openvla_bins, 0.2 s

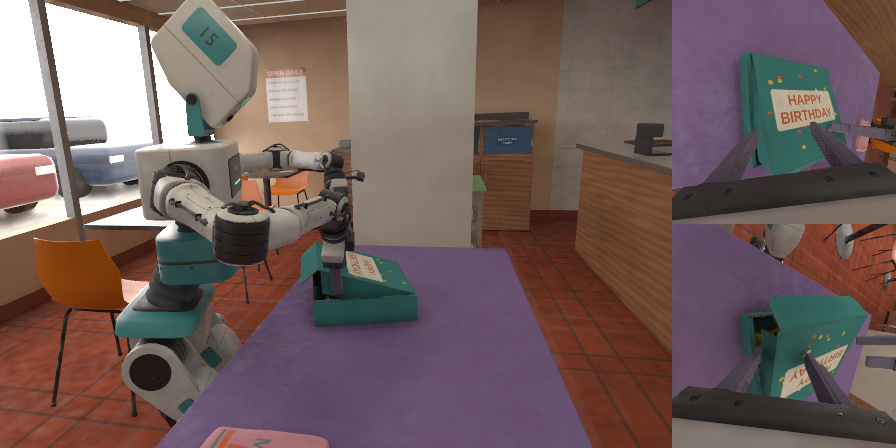R 11 133 1188, 8 67 74, 11 -74 66, 78. L 25 39 1396, 15 92 -35, 15 -37 -92, 96. Base. Camera 529, -4 -97 -23

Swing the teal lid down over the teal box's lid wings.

128 128 128 128 128 128 154 154 123 120 128 143 123 217 128 128 128
